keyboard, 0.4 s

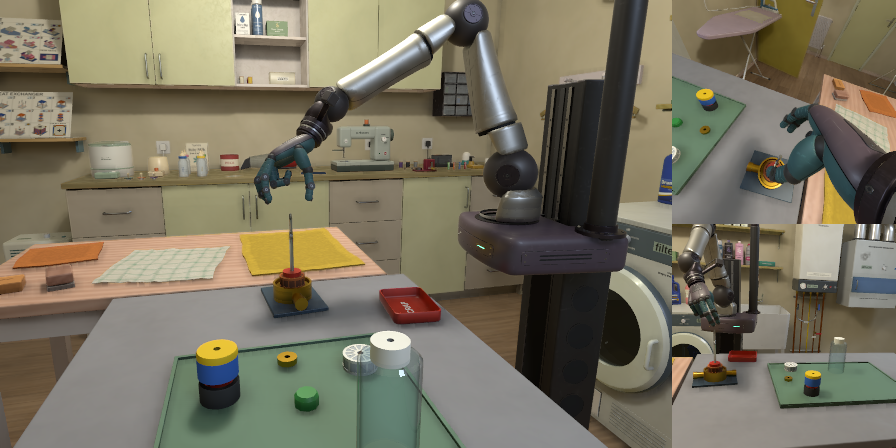R -96 137 861, 10 91 -40, -97 0 -24, 66, tips 15 6 124, 24 87 126, 6 87 125, -10 40 66, -21 39 60. Base. Camera 1187, 0 22 97, 100 0 0

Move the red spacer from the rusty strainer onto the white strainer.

> f2 w3 x1
